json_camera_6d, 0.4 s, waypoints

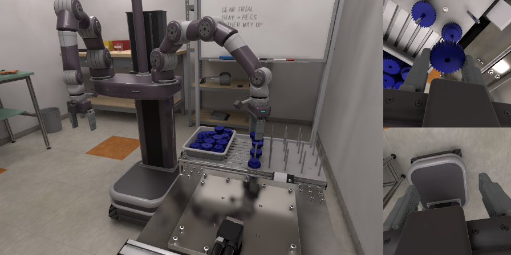R -496 -6 1054, 2 92 39, -94 -11 31, 94. L 256 24 913, 3 92 38, 13 37 -92, 50. Base. Camera 524, -2 -92 -39
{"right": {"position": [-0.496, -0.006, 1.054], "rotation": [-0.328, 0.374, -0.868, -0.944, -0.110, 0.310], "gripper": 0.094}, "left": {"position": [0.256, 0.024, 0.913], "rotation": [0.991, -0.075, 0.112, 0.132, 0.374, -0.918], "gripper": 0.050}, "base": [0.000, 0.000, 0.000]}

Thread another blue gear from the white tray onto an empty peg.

{"right": {"position": [-0.496, -0.005, 1.054], "rotation": [-0.328, 0.374, -0.868, -0.944, -0.110, 0.310], "gripper": 0.094}, "left": {"position": [0.306, 0.038, 0.882], "rotation": [0.995, -0.073, 0.067, 0.090, 0.372, -0.924], "gripper": 0.042}, "base": [0.000, 0.000, -0.001]}
